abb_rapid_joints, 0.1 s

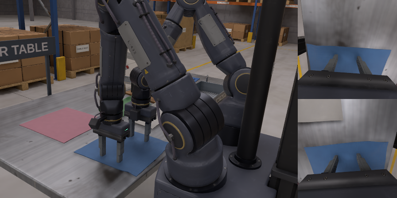R joints -25 45 3 117 -38 33 -31, 361 -37 18, 0 0 -100, -100 -4 0, 55. L joints -18 36 -7 125 -36 27 -41, 353 132 18, 0 0 -100, 100 4 0, 56. Torso joints 540. Base. Camera -159 743 491, 50 -80 -33, -84 -54 5
T_ROB_R: MoveAbsJ [-25.1,44.7,2.7,117.0,-37.7,33.5,-30.6], vmax, fine, tool0;
T_ROB_R: g_MoveTo 54.7;
T_ROB_L: MoveAbsJ [-18.2,36.3,-6.5,125.4,-36.0,27.5,-41.5], vmax, fine, tool0;
T_ROB_L: g_MoveTo 56.5;
Set_torso [539.9];
Set_base [0.0,0.0,0.0];

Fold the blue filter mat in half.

T_ROB_R: MoveAbsJ [-25.1,45.1,2.4,116.9,-37.9,33.0,-30.5], vmax, fine, tool0;
T_ROB_L: MoveAbsJ [-18.3,36.8,-6.8,125.4,-36.2,26.9,-41.2], vmax, fine, tool0;
Set_base [0.0,-0.1,0.0];
